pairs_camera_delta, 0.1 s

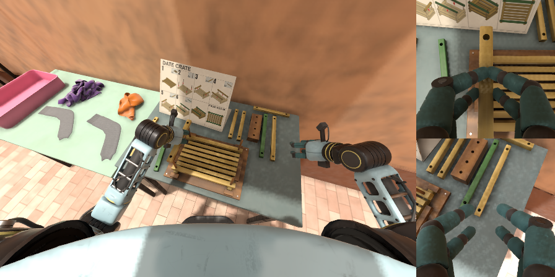R 359 36 573, -9 -4 100, 99 -13 8, 29, tips 19 -23 131, 19 22 131, -19 22 131, -19 -23 131. L -118 -16 625, 18 -2 98, 95 25 -16, 0, tips 19 8 127, 19 -2 125, -19 -15 131, -19 16 131. Base. Head 0 57. Camera 1488, 0 -54 -84

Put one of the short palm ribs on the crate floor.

R: position x=+0 y=+0 z=+0 grip=-1 index index_x=+0 index_y=+0 index_z=+0 middle middle_x=+0 middle_y=+1 middle_z=+0 ring ring_x=+0 ring_y=+0 ring_z=+0 | L: position x=+0 y=+8 z=+12 thumb thumb_x=+0 thumb_y=-12 thumb_z=-7 index index_x=+0 index_y=+19 index_z=-13 middle middle_x=+0 middle_y=+33 middle_z=-21 ring ring_x=+0 ring_y=-33 ring_z=-20 | base forward=+0 left=+0 turn_left=+0.0
